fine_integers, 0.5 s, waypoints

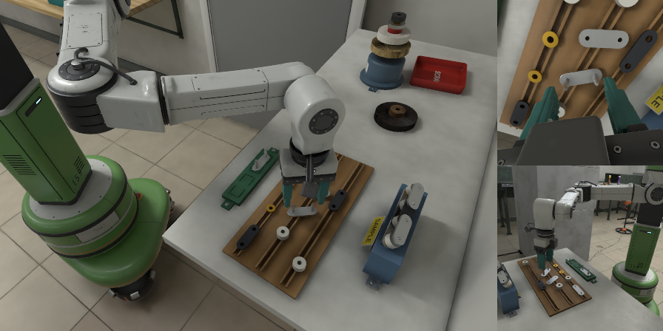R 787 -348 67, 0 0 -100, 99 13 0, 58. Base. Camera 728 -751 593, -8 68 -73, 100 7 -5
78737,-34834,6747,-20756,-23579,15,5773,0,0,0

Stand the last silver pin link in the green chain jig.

78793,-34846,4025,-20764,-23576,22,5873,0,4,0
